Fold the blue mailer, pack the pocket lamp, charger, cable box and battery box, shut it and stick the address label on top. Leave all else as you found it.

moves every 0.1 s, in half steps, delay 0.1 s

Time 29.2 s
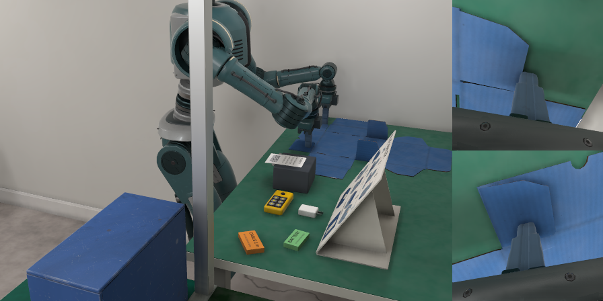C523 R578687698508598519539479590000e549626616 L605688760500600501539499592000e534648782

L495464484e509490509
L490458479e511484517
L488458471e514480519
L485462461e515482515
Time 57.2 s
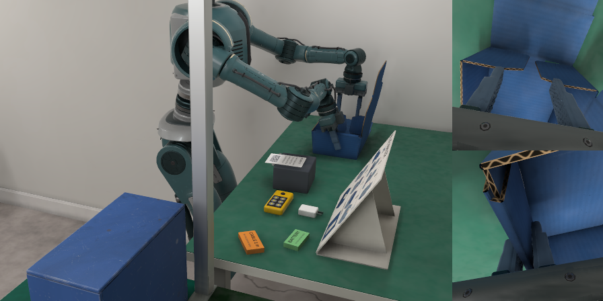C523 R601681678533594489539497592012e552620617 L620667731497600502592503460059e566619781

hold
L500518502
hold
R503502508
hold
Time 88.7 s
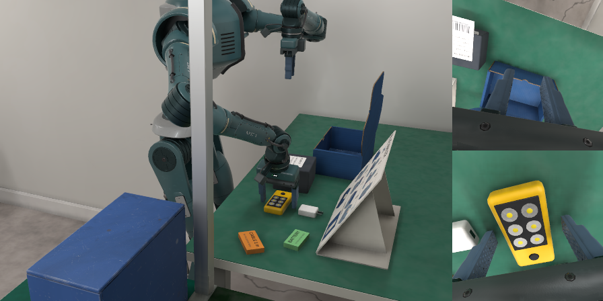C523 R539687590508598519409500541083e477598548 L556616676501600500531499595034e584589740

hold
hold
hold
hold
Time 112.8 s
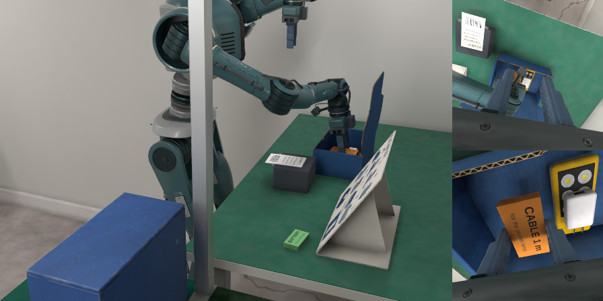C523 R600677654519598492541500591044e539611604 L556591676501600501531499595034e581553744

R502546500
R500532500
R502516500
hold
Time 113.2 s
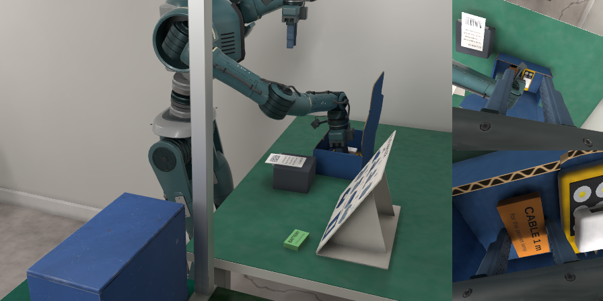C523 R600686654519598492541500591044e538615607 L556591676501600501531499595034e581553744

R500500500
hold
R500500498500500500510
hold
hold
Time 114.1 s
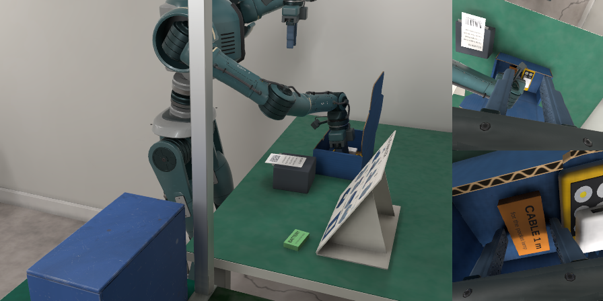C523 R600686654519598492541500591054e538615607 L556591676501600501531499595034e581553744

R495406503e515460476
R487392499500498500500e515452466
R475410469500488500500
R461446435498474502500
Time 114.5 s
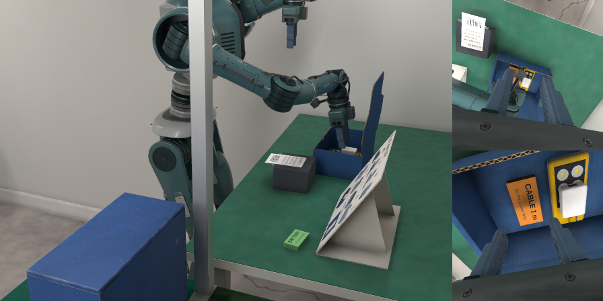C523 R599665653520598492540499592054e540608601 L556591676501600501531499595034e581553744

R455478405498464502500
R450502392500460502500
R447512387500460500500
R447512387500460500500e417484399
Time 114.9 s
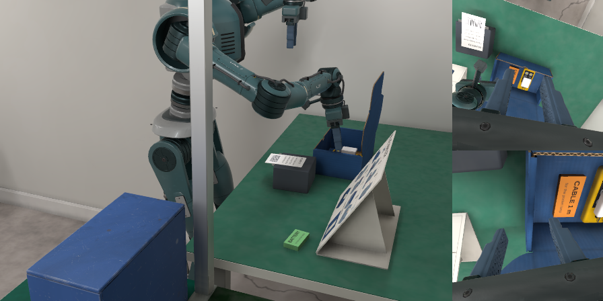C523 R589661633521598497514500599054e531605580 L556591676501600501531499595034e581553744

R449510386500458502500e413476408
R451510388500458502500e409476421
R449510388500460500500e406476432
R449510388500460500500e406474443
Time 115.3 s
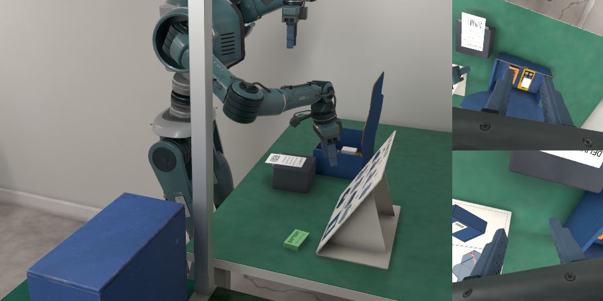C523 R578664608521598504483499599054e512601560 L556591676501600501531499595034e581553744

R447510387498458500500e408472452
R447510387498458500500e412472464
R448512391500458500500e418474473
R447512389500458500500
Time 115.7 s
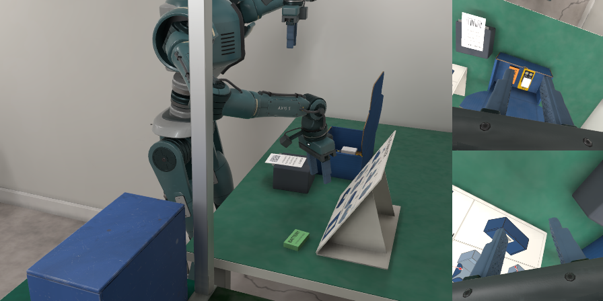C523 R566666584519598510455500589054e492595549 L556591676501600501531499595034e581553744

R445514387498458500500
R445512387498458498500
R446514391498458500500
R447516395498460500500
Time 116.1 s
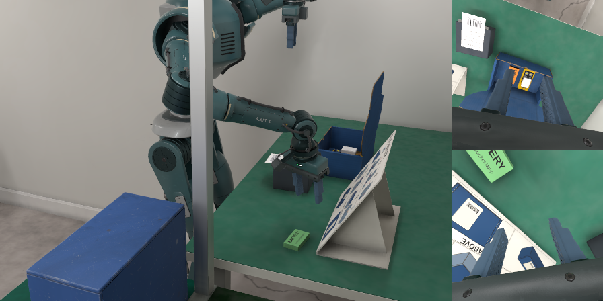C523 R554669559515598515429500571054e477591546 L556591676501600501531499595034e581553744

R452514410500464500500
R462510430500472500500
R479506461498484500500
hold
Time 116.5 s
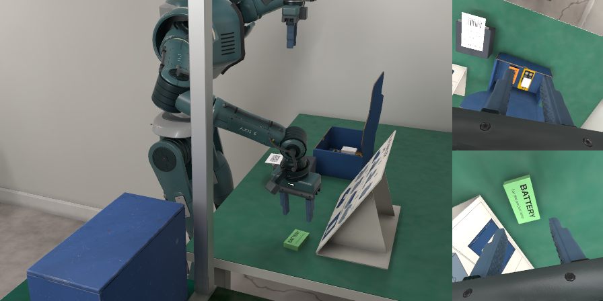C523 R545671542511598518415500553054e471589545 L555591676501600501531499595034e581553744

R500500500
hold
R502504500500500500514
R504524501
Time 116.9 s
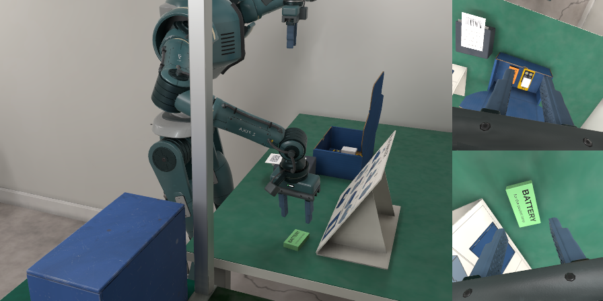C523 R545671541511598518414500552055e471589545 L556591676501600501531499595034e581553744

R507546503
R507558503e523516503
R502562502e524520505
R502548500
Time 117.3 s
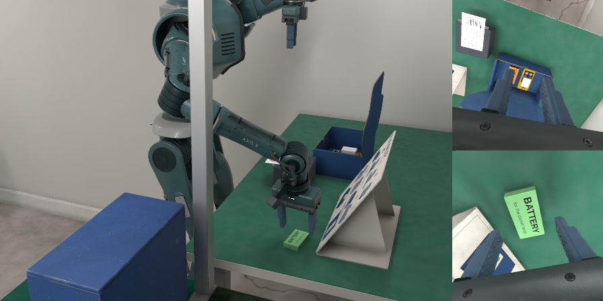C523 R546682542510598518414500551068e474592546 L556591676501600501531499595034e581553744

R500534500
R500516500
hold
R500500500
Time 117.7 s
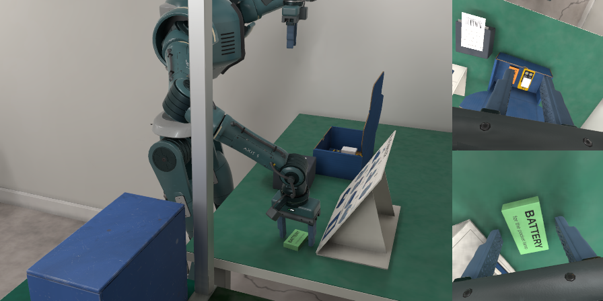C523 R546688542511598518414500552068e477596547 L556591676501600501531499595034e581553744

hold
R500500500500498500469
hold
R500500500500500500500
hold
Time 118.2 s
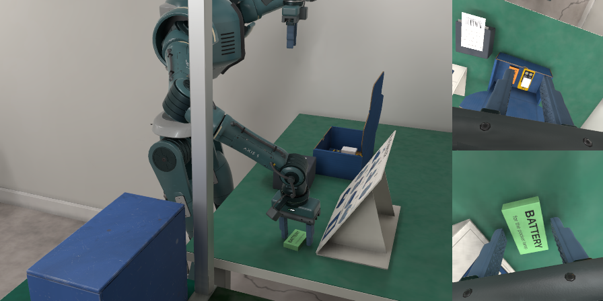C523 R546688542510598518414500551053e477596547 L556591676501600501531499595034e581553744

hold
hold
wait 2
R500468502
R506438511500504500500
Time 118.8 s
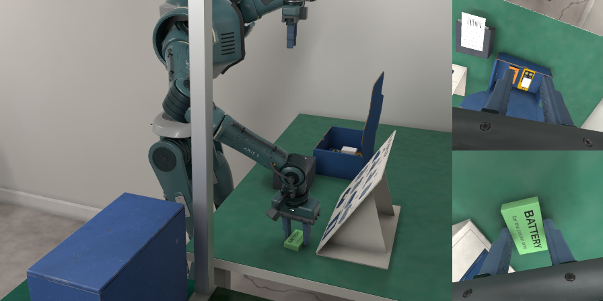C523 R546688542511598518414500551040e477596547 L556591676501600501531499595034e581553744

R524436544500514500500
R542454581500524500500
R553464601500532500500
R555468605502534500500e535500503
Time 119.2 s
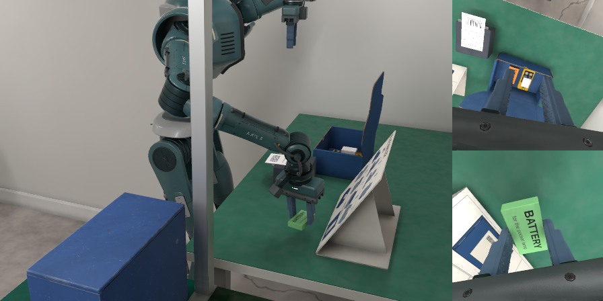C523 R551676551512598516419500559040e475592546 L555591676501600501531499595034e581553744

R552468609502536502500
R550468608500536502500
R549466612500538500500
R547466611502538500500
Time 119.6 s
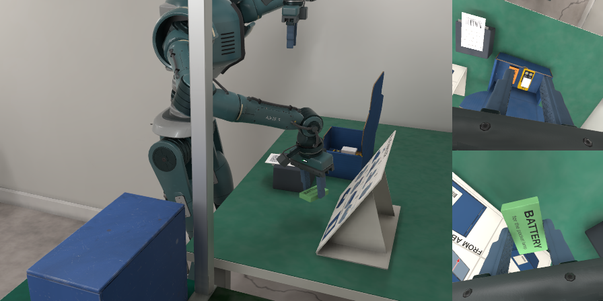C523 R562669574516598513437500578040e485593547 L556591676501600501531499595034e581553744

R546466609502538500500
R547468611502540500500e585514533
R545470611502540500500e590508540
R545472611500540500500
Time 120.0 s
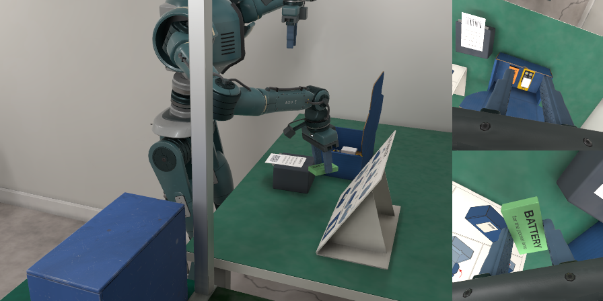C523 R572662598519598508462500593040e500597552 L555591676501600501531499595034e581553744

R545478611500542500500
R547482613502544500500
R549488612502546500500
R548496610500548500500
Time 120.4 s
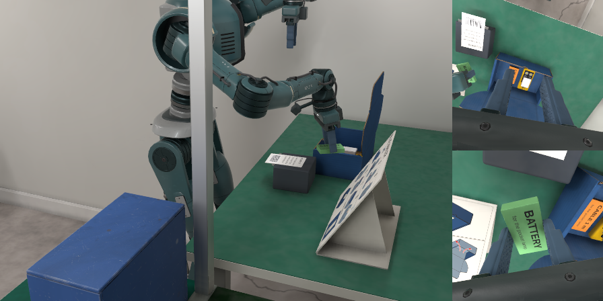C523 R582657622521598502492500600040e520600566 L556591676501600501531499595034e581553744

R551508612500548500500e579514610
R550516606502546500500e565512613
R544520589502540498500e546512600
R535520566500532498500e530510583
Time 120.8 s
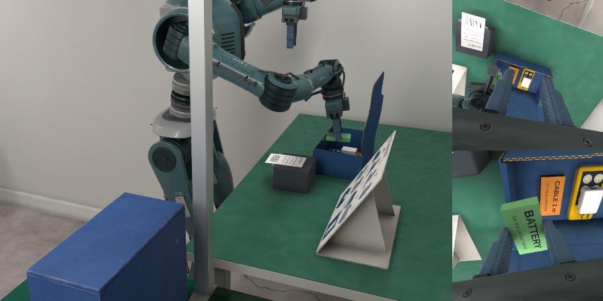C523 R593658646520598494527500596040e537603589 L556591676501600501531499595034e581553744

R518514535500518500500e515506548
R506506511e503502514
hold
hold
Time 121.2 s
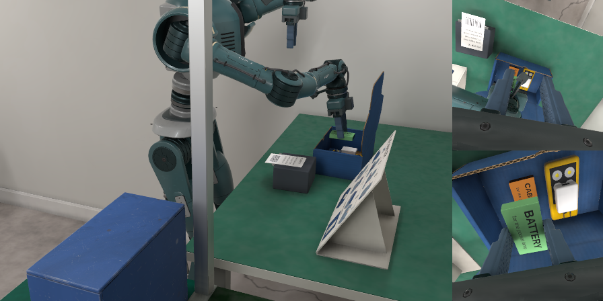C523 R597661655519598491542501591040e541604601 L556591676501600501531499595034e581553744

R505524497
R513550493
R513568493
R509570496
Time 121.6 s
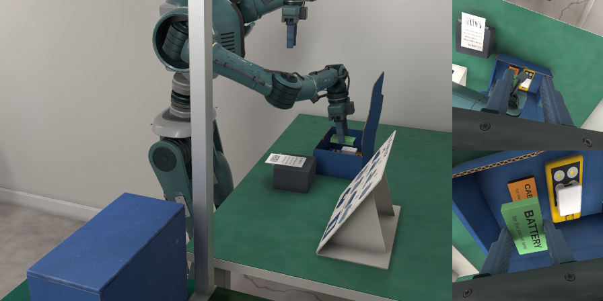C523 R599666655519598491542500591040e541607602 L555591676501600501531499595034e581553744

R504562499
R503550497
R502538498
R500526500
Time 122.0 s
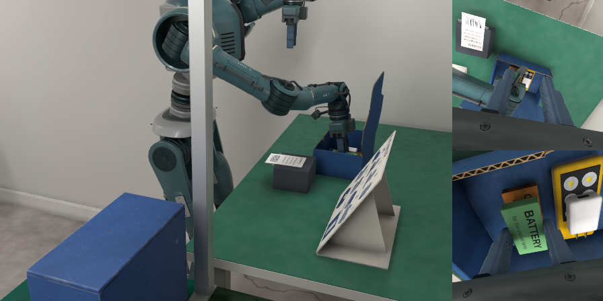C523 R600679654518598491541500591040e539612605 L556591676501600501531499595034e581553744

R500514500
hold
hold
hold
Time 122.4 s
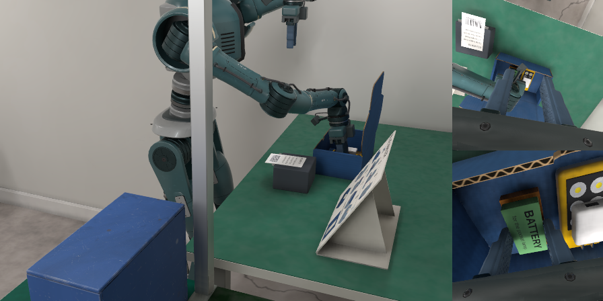C523 R600683654519598491541500591040e538614606 L556591676501600501531499595034e581553744

R500500500500500500510
hold
hold
hold
R500484500e505488493
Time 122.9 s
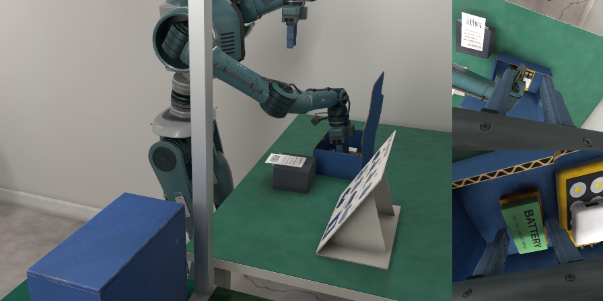C523 R600683654519598491541500591050e538614606 L556591676501600501531499595034e581553744

R500460500e509478486
R498432500e510470479
R493412504e510468479
R491400504e512460479
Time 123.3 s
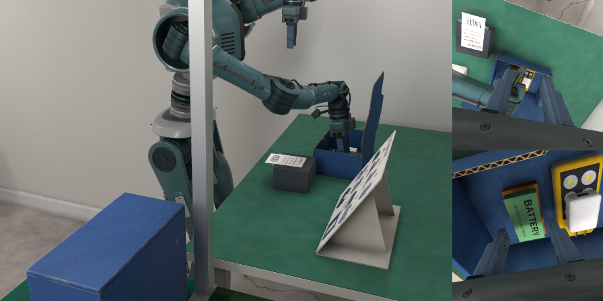C523 R600675654519598491541500591050e540610604 L556591676501600501531499595034e581553744

R491396506e513456483
R495406503e512458489
R498424500e511464494
R500452500
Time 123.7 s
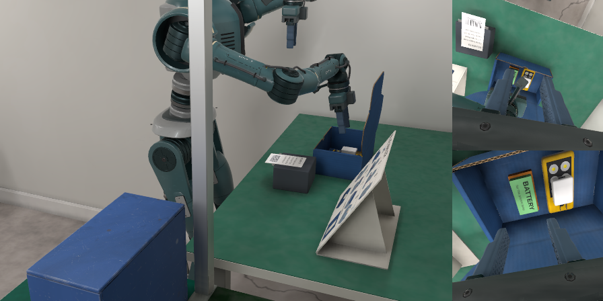C523 R598653655519598491541500591050e542601600 L556591676501600501531499595034e581553744

R500480500
hold
hold
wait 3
R500502500
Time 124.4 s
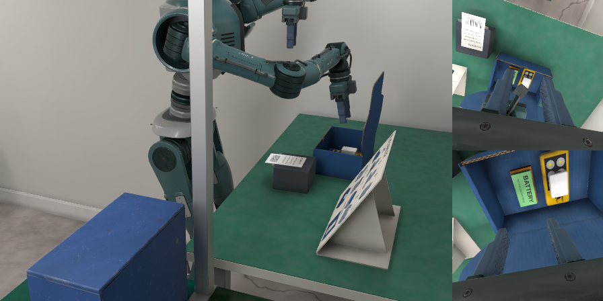C523 R598647655519598491541500591050e543598599 L556591676501600501531499595034e581553744

hold
hold
hold
B499498496
B496492487
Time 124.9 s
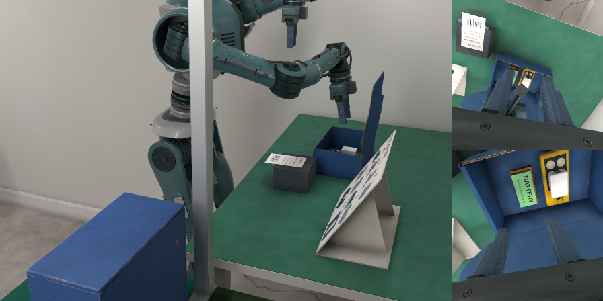C523 R598647655519598491541500591050e543598599 L556591676501600501531499595034e581553744

B493486478
B492485475
B495490483
R501500504
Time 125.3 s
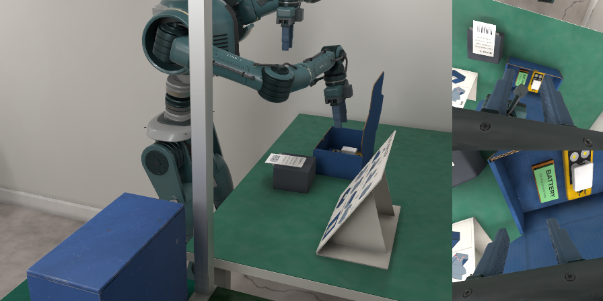C523 R592647643518598490547500588050e535598592 L550591666501600501537499593034e580553735

hold
hold
hold
hold
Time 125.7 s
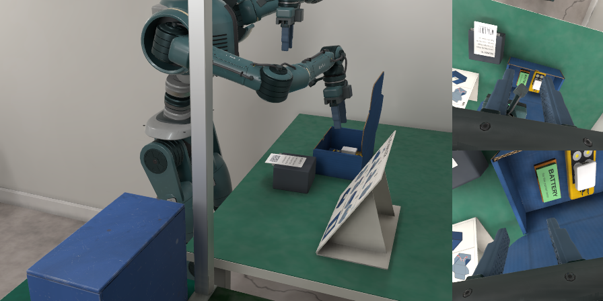C523 R592647643518598490547500588050e534598591 L551591666501600501537499593034e580553733

hold
R502498499500498500500 L505502503500502500500
R509486493501486496500 L527512509495514497500
R517472487502474493500 L557524519489528497500
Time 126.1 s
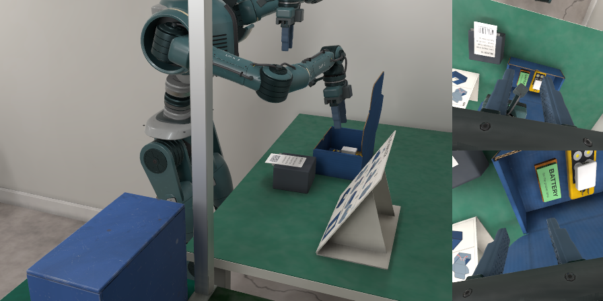C523 R592647643519598491545500589050e534598591 L552591667501600500539499592034e580553733

R524460481504462491500 L583534528484538496500
R525450478505452488500 L596540531484546494500
R524442474504448486500 L601542532481550493500
R521440471504448486500 L603542533481552491500
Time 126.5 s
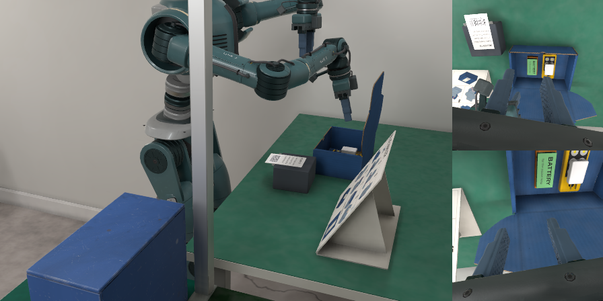C523 R597637638528596501516494599050e532594584 L570599673502599488565508576034e580565748

R519438472506446486500 L605542534481552491500
R516440475506446486500 L603540533481552493500
R514440475504446486500 L603542533481552493500e477526542
R514442477504448486500 L603542533481552491500
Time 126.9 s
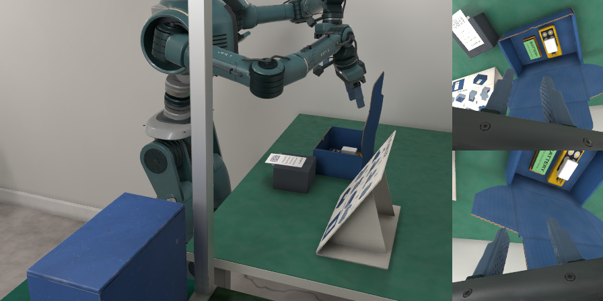C523 R601624632535592518476491597050e527590575 L592608680499596473589513544034e574576764

R515444481504448486500e491480482 L603542533481552491500
R515450485505448488500e495478489 L601542532481552493500
R516452489505446488500e502488501 L601546532481552493500
R519460495506446486500e507494509 L599548532481550493500
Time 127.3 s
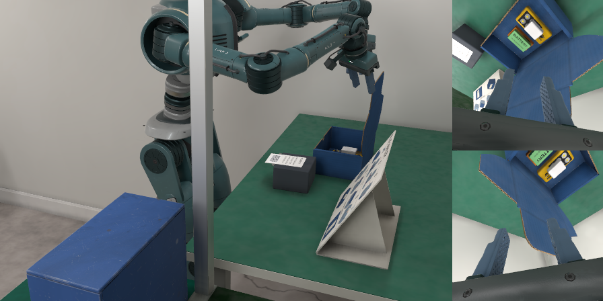C523 R604612628533588535440491579050e525586571 L614617688491592461599512506034e572581767

R521470500504450486500 L589546529483548492500
R520474505505456488500 L582542526485544492500
R519480507504462491500 L573538523486538494500
R517486508502468491500 L564532519488532495500
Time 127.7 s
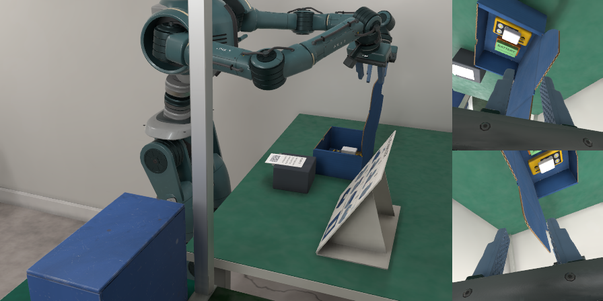C523 R609606629526583549415495553050e528584575 L633627695481587454596506472034e577586757

R512492507502478493500 L543522511493524496500
R505496503501490498500 L517508501
hold
L499496498500500500500
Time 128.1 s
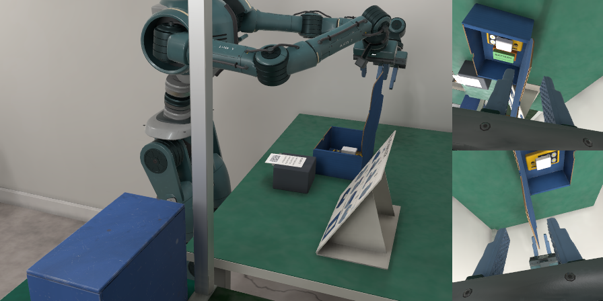C523 R611604630521582553409497541050e531583579 L641631697476585453591503459034e581587744

hold
hold
hold
R506522515500500500486 L499500498
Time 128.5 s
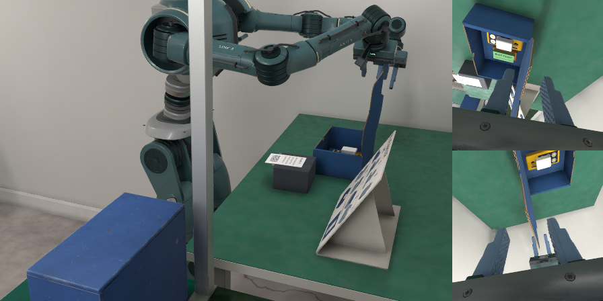C523 R611604630522582553409497541050e531583579 L641631697476585453591503459034e581586744

R513546530
R517558537
R517558537
R514554535
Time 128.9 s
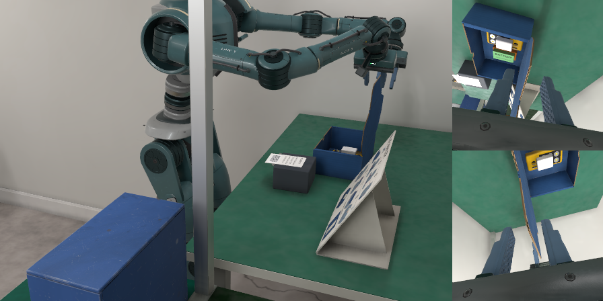C523 R613614636521582553409497541036e532586583 L641631697476585453591503459034e581586744

R513546530
R509528516
R502510506
hold
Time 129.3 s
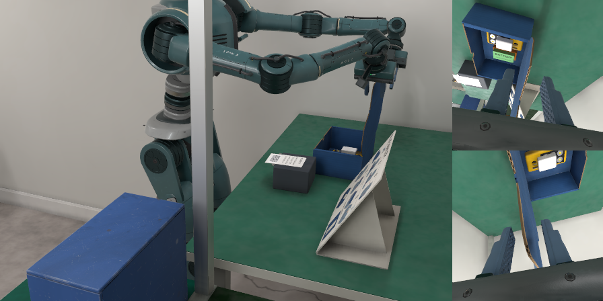C523 R616622641521582553409497541036e534591588 L641631697476585453591503459034e581586744

R500500500
R502500499500502500465
hold
hold
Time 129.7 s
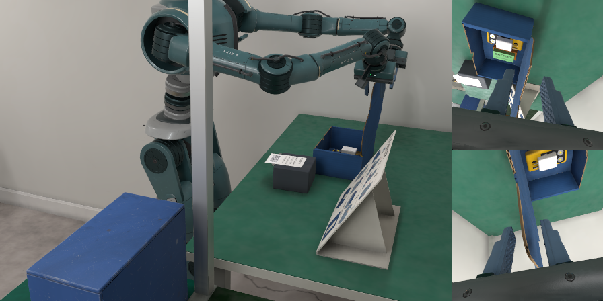C523 R616622641522582553409497542030e534591588 L641631697476585453591503459034e581586744

hold
hold
hold
R500500500499500498500
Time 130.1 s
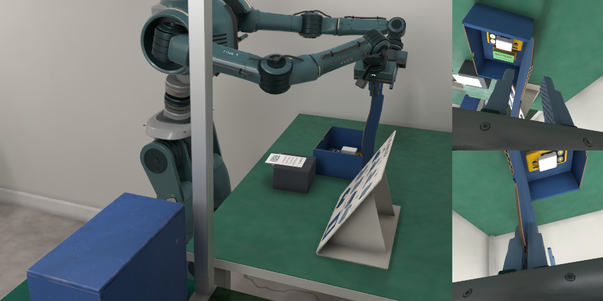C523 R615622641522582553409497542003e534591588 L641631697476585453591503459034e581586744

R499500502496500493500
R497500505491500484500e489502476
R490502507484500467500
R482506511478500452500
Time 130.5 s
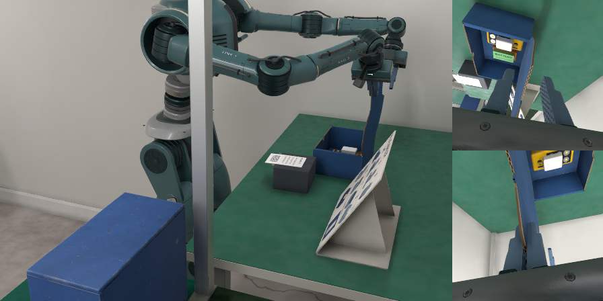C523 R615622642529582549410507542002e533591585 L641631697476585453591503459034e581587744

R475510513471500444500
R473512514469500436500
R475518513467500435500
R477520513467500437500e469534478
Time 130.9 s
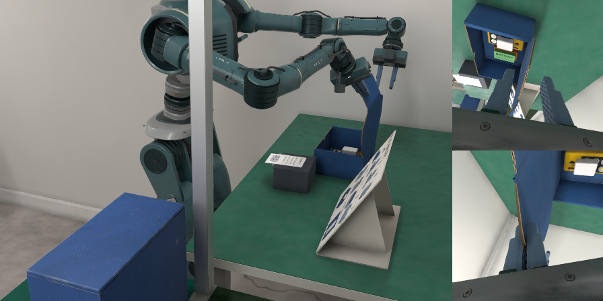C523 R609623644564569534423553536002e524596573 L641631697476585453591503459034e581587744

R479524512468498438500e471548492
R481524514468498438500e470568504
R481526514470498438500e464580512
R483526513470500438500e459580518
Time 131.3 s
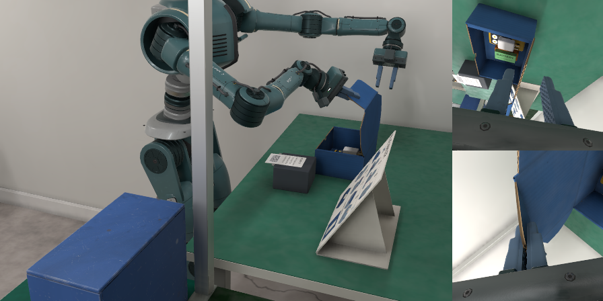C523 R604626647590537521459589520002e517607570 L640631697476585453591503459034e581586744

R484526511470500440500e459576522
R488526508471500442500e460570526
R491524505471500444500e468556526
R493522504476500451500e480538524
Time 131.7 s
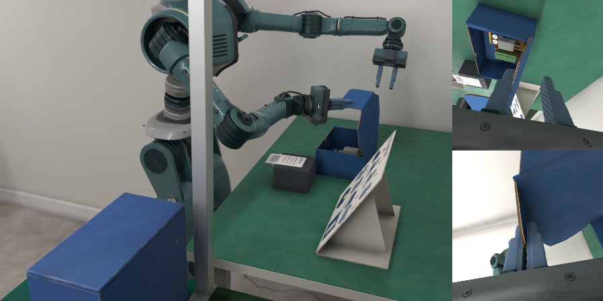C523 R600631648598498518502600500002e508624574 L641631697476585453591503459034e581587744

R497514503482502468500
R504502499498502499500
R511490495512502526500
R516482491521502544500
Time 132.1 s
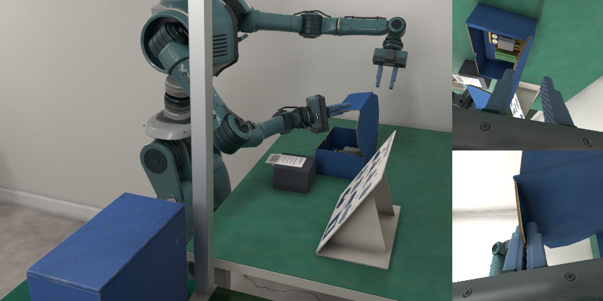C523 R600633649597486518515599493002e505629577 L641631697476585453591503459034e581586744

R518480491525500551500
R520480490526500555500
R520482490527500559500
R520484490527500559500
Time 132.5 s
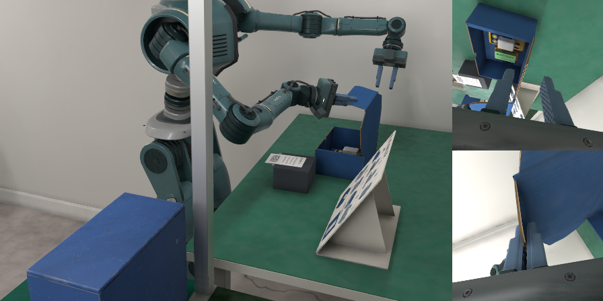C523 R604628647596522519476596511002e510620573 L641631697476585453591503459034e581586744

R520486490526500555500
R515490494521500546500
R508498498512500526500
hold
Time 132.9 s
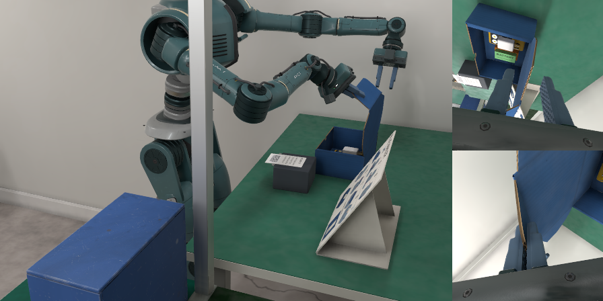C523 R608624645582551526444578526002e518605570 L641631697476585453591503459034e581586744

hold
R500500500500500500500
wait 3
R500500500500500500533
hold
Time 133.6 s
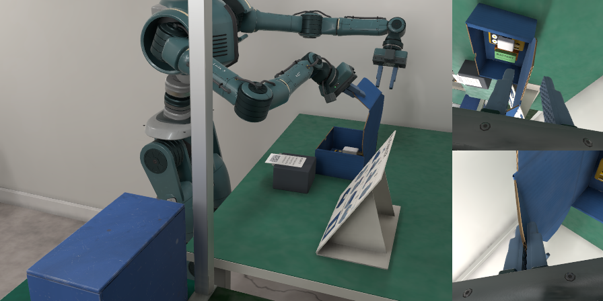C523 R608624645582551526443578527002e519604570 L641631697476585453591503459034e581586744

hold
hold
hold
hold
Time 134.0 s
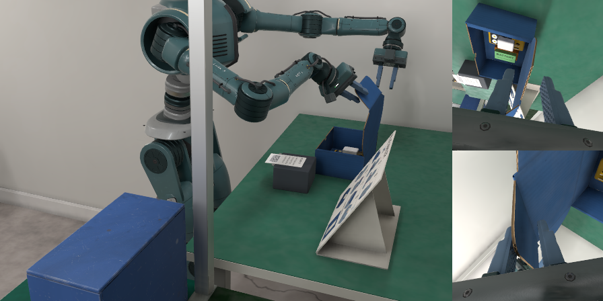C523 R608624645582551526443578527031e519604570 L641631697476585453591503459034e581586744

hold
R482490495499500502500 L499504498
R451474487 L498510494
R430462472502500508500 L497514490
